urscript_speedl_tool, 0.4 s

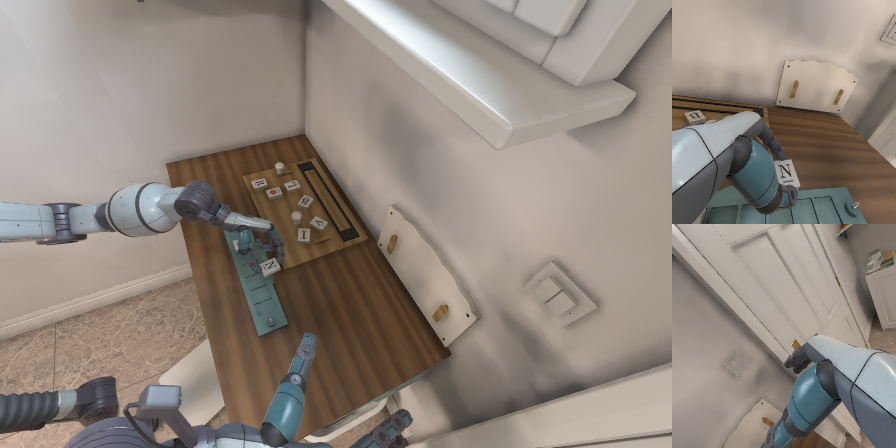R 56 432 93, 53 40 75, 78 10 -61, 119, tips 21 -14 152, 30 130 154, 6 130 155. L -123 782 477, 36 71 -60, -86 -1 -52, 27, tips 21 -25 153, 22 -90 155, 9 -56 79. Base. Camera 855, 7 78 62, 100 -9 0

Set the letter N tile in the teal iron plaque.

speedl(in_tool([0.000, 0.000, 0.000, 0.00, 0.00, 0.00]), a=5) # right
rq_move(0) # right
set_thumb([0.000, 0.000, 0.000]) # right
set_index([0.000, 0.000, 0.000]) # right
set_middle([0.000, 0.000, 0.000]) # right
speedl(in_tool([0.082, 0.094, 0.151, -0.12, 0.00, 0.12]), a=5) # left
rq_move(230) # left
set_thumb([0.000, 0.000, 0.000]) # left
set_index([0.000, 0.000, 0.000]) # left
set_middle([0.000, 0.000, 0.000]) # left
set_base([0.000, 0.000, 0.000])
